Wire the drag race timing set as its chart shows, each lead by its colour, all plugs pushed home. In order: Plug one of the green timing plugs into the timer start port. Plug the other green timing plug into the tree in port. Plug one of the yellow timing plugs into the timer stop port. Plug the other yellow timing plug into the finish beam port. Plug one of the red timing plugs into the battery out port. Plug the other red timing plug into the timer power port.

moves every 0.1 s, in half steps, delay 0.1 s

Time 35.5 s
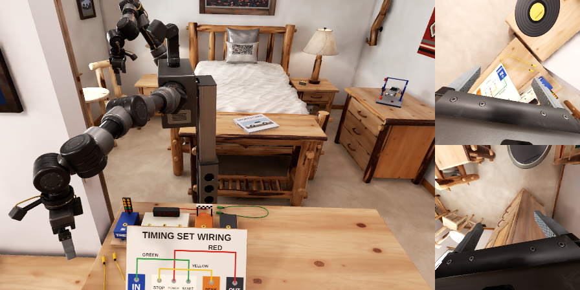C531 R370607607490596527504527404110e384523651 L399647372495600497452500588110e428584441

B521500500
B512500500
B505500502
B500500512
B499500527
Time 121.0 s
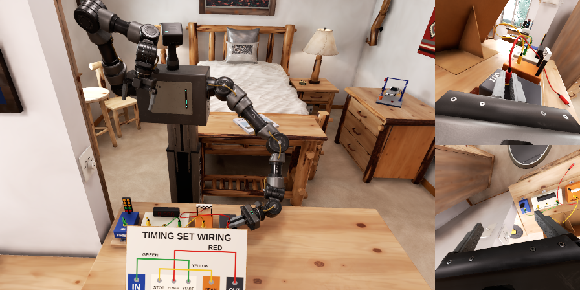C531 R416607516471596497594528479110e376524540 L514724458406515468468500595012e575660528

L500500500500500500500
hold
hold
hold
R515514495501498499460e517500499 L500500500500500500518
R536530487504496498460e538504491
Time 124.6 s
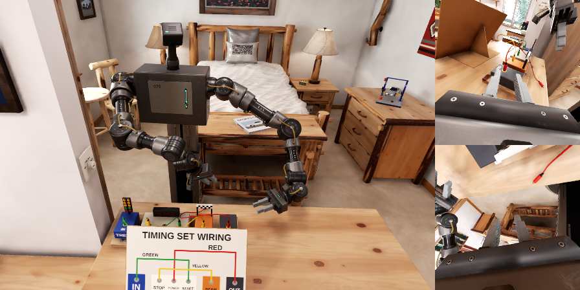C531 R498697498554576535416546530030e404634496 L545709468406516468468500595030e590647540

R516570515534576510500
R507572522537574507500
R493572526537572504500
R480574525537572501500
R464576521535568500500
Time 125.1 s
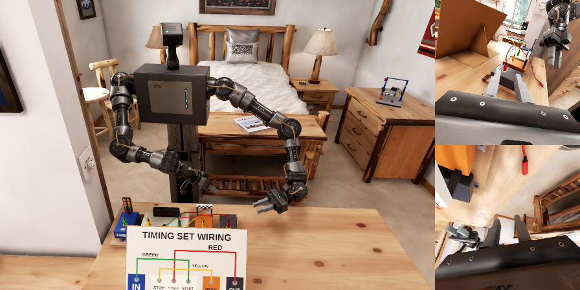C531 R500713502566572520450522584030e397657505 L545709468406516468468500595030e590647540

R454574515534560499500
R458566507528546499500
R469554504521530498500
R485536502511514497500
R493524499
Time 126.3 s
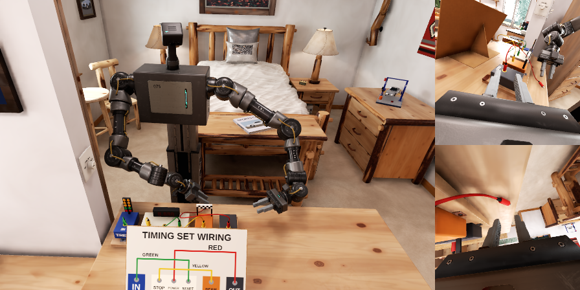C531 R491731504573567509488500599030e383678521 L545709468406516468468500595030e590647540

R503526503500472500500
R501530501500468500500
R501536501500474500500
R500542500500484500500
R499536501
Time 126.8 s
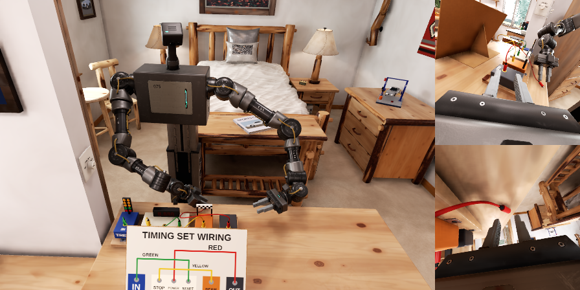C531 R491737505570567523469500595030e390673517 L545709468406516468468500595030e590647540

R499522501
R499510501
hold
hold
R500500500499500501470
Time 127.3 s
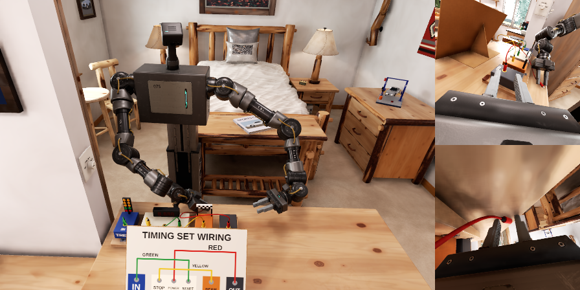C531 R491742505570567525466500594030e394673517 L545709468406516468468500595030e590647540

hold
hold
hold
hold
hold
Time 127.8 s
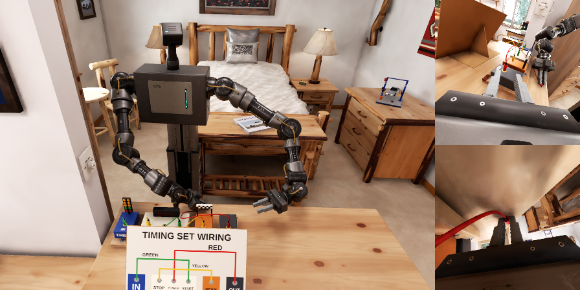C531 R491742505569568525466500594012e394673517 L545709468406516468468500595030e590647540

R499478501
R497454503497498497500
R490424502478498491500
R477408501458498483500
R466404496440500477500e379516513
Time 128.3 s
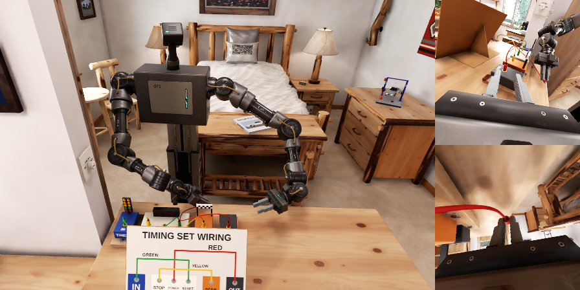C531 R491733505571568520465509593012e389673516 L545709468406516468468500595030e590647540

R457414488430500473500
R450432478423504475500
R445444468420506481500
R439456460419510491500
R436460454418514501500
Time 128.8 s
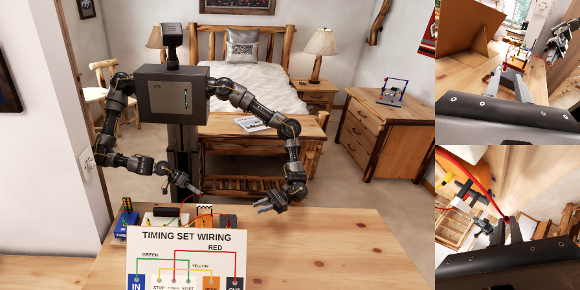C531 R480715500582555481473565571012e362678523 L545709468406516468468500595030e590647540

R430468449420516513500
R428470445423518527500
R427474441434516545500
R431476439444514557500
R435482438456510568500e514482470
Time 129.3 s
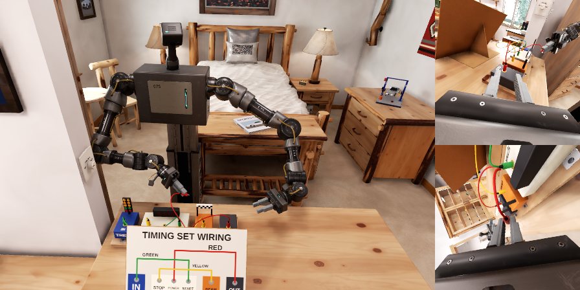C531 R463707488567547443461588527012e350683535 L545709468406516468468500595030e590647540

R439488439466506575500
R444494437476502582500
R449500434484498583500e539474449
R455508431489494585500e554500477
R459516429495492582500
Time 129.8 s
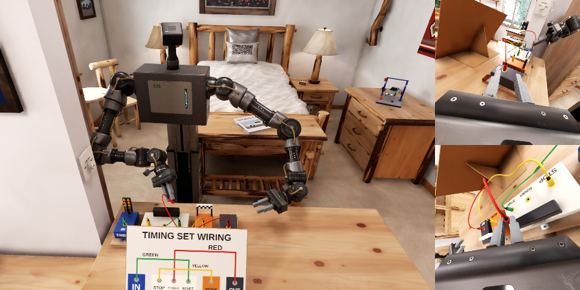C531 R450705474532563429416553510012e355676525 L545709468406516468468500595030e590647540

R465528429502490578500
R470536429503490568500
R478544444505492548500
R483546460505494527500
R491536481
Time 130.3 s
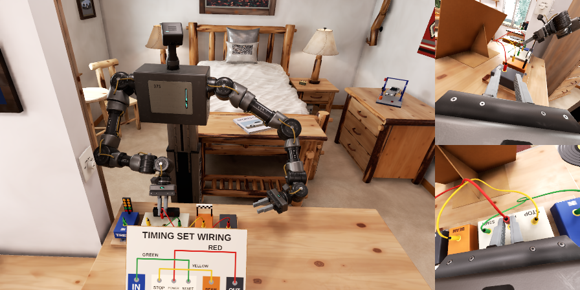C531 R442713458500573431400502503012e369678522 L545709468406516468468500595030e590647540

R495524493
R500508500500500500500
hold
R500500500
hold
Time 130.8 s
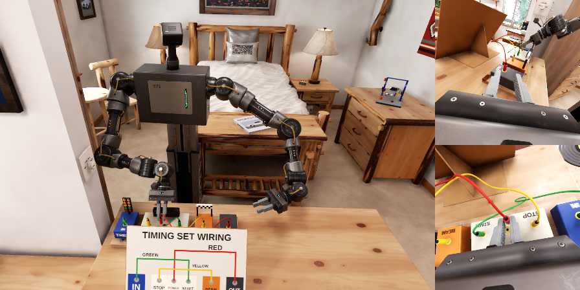C531 R442717457499574433400500502012e370678522 L545709468406516468468500595030e590647540

hold
hold
R505502507
R509504514
R512508516
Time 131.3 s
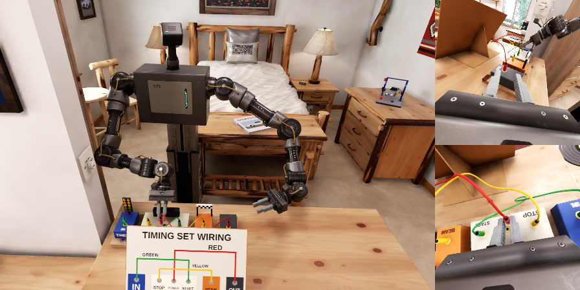C531 R442718457499574433400500502012e370678522 L545709468406516468468500595030e590647540

R509508514
R506510511
R503510508
R502512504
R501512501
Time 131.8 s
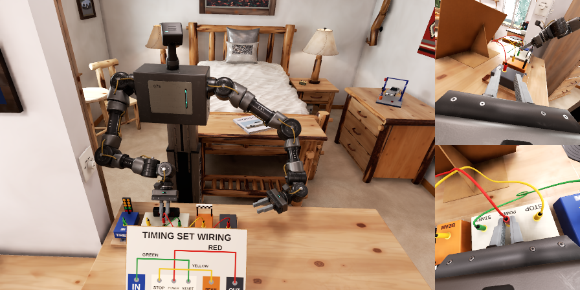C531 R444720460499574433400500502012e371678521 L545709468406516468468500595030e590647540

R500514500
R499512501
R499512501
R499512501
hold
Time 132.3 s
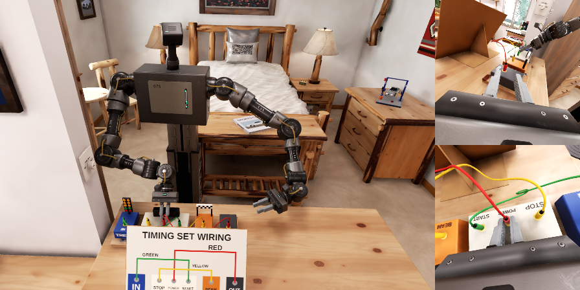C531 R444722460499574432400500502012e371677521 L545709468406516468468500595030e590647540

hold
R500506500
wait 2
R500514500
R500522500
R500528500
